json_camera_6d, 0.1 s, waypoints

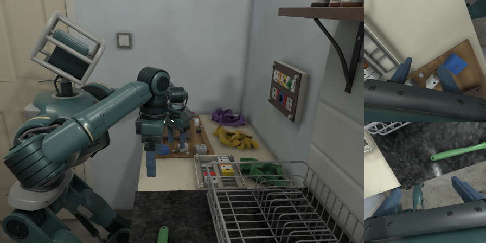R -71 100 764, -2 93 36, -6 36 -93, 110. L -25 91 1230, -1 93 36, -72 -26 64, 58. Base. Camera 617, 2 -93 -36
{"right": {"position": [-0.071, 0.100, 0.764], "rotation": [0.998, 0.041, -0.051, -0.062, 0.358, -0.932], "gripper": 0.110}, "left": {"position": [-0.025, 0.091, 1.230], "rotation": [-0.689, 0.252, -0.680, -0.725, -0.256, 0.640], "gripper": 0.058}, "base": [0.000, 0.000, 0.000]}

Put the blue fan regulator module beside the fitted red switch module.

{"right": {"position": [-0.070, 0.099, 0.765], "rotation": [0.998, 0.040, -0.051, -0.062, 0.357, -0.932], "gripper": 0.110}, "left": {"position": [-0.083, 0.074, 1.292], "rotation": [-0.897, 0.139, -0.421, -0.442, -0.332, 0.833], "gripper": 0.058}, "base": [0.000, 0.000, 0.000]}
